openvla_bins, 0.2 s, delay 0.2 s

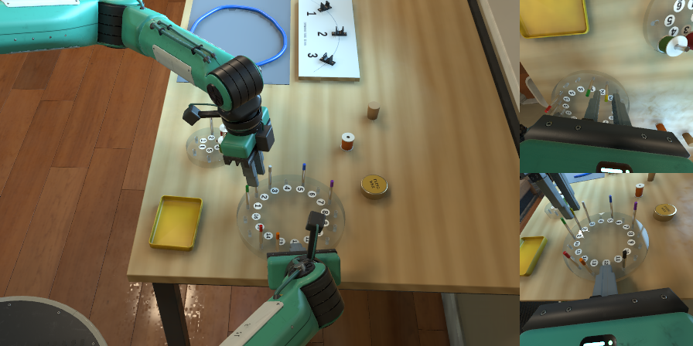R 63 134 1065, -5 -18 98, 100 -6 4, 0. L -8 2 1138, 16 71 69, 35 -69 63, 22. Camera 918, 0 -67 -74

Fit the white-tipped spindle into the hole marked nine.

128 128 128 128 128 128 0 129 118 119 128 128 128 51
